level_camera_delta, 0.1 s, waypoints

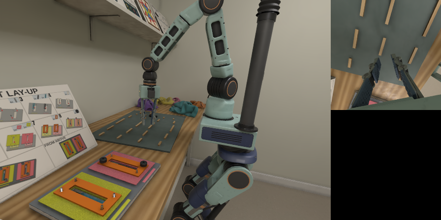R -73 266 813, -1 100 0, 95 0 31, 33. Base. Camera 359, 2 24 97, 100 -6 0

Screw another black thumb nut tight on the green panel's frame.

R497500555500473500501 B500500500
